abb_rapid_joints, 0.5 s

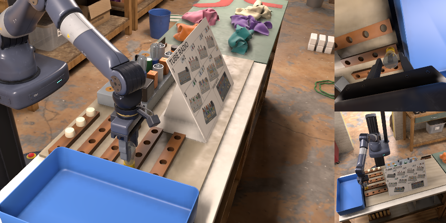R joints 15 62 48 0 71 -22, 652 -158 103, -1 1 -100, 12 -99 -1, 50. Torso joints 513. Base. Camera 1073 -789 750, -36 74 -57, 89 46 4
MoveAbsJ [15.1,61.7,47.7,0.3,71.0,-22.0], vmax, fine, tool0;
g_MoveTo 49.9;
Set_torso [512.7];
Set_base [0.0,0.0,0.0];

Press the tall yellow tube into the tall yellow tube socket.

MoveAbsJ [15.1,63.2,48.6,0.3,68.5,-22.1], vmax, fine, tool0;
